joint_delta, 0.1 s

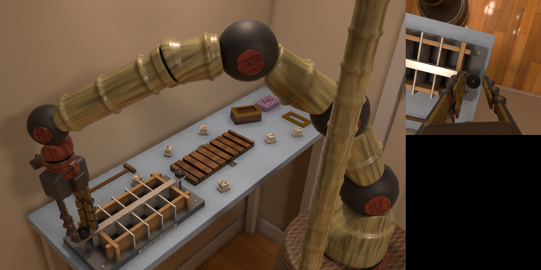R joints -65 28 19 72 3 67 -154, 295 601 101, -9 -7 -99, -60 80 0, 37. Torso joints 138. Camera -440 662 834, 74 -37 -56, -44 -90 2

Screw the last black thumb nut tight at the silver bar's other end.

R488462518537472437524500
